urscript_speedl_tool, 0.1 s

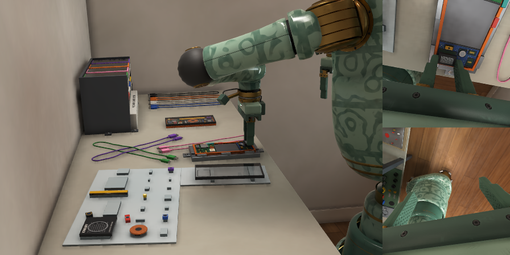R 474 395 1565, 1 100 -1, 76 0 65, 110. L 158 476 1339, -1 100 0, -10 0 99, 29. Base. Camera 1285, -1 31 95, 100 3 0

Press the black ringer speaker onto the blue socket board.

speedl(in_tool([0.000, 0.000, 0.000, 0.00, 0.00, 0.00]), a=5) # right
rq_move(0) # right
speedl(in_tool([0.001, -0.004, 0.024, 0.00, 0.00, 0.00]), a=5) # left
rq_move(208) # left
set_base([0.000, 0.000, 0.00])
